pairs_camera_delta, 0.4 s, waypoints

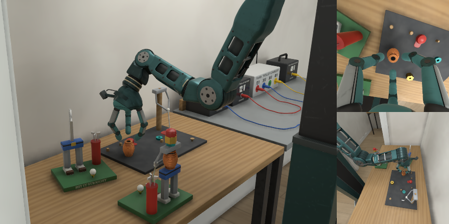R -130 71 1321, -3 94 33, 82 -17 55, 48, tips 0 -32 153, 28 16 152, -28 16 153. Camera 606, 2 -94 -34

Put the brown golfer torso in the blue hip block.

position x=+0 y=+29 z=+10 rotation rx=+0.4 ry=+0.5 rz=-0.1 grip=+1 thumb thumb_x=+0 thumb_y=+0 thumb_z=+0 index index_x=-1 index_y=+0 index_z=+0 middle middle_x=+0 middle_y=+0 middle_z=+0
